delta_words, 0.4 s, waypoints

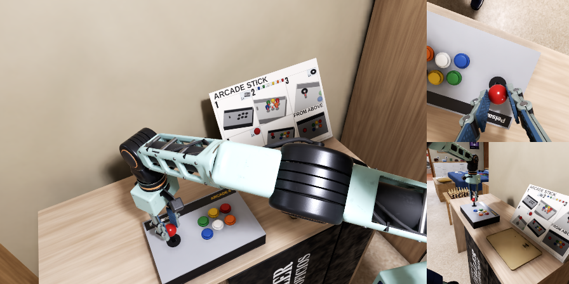R -184 694 443, 0 100 -2, -51 -1 -86, 33. Base. Camera 817, -7 67 74, 100 10 0

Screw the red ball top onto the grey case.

R right 1 down 1 away 1 tipaway 1 open 10 B500500500
